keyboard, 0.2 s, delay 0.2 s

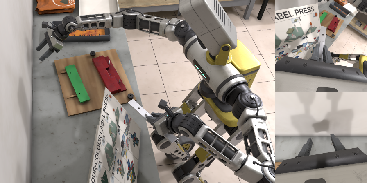R -401 1215 1237, -70 66 -29, -38 -1 92, 62. L 106 1066 774, -52 62 59, 75 0 66, 14. Base. Camera 1314, 4 77 64, 100 -5 0

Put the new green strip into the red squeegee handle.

R> d1 r1 w1 L> x5 B -1 0 -0.2
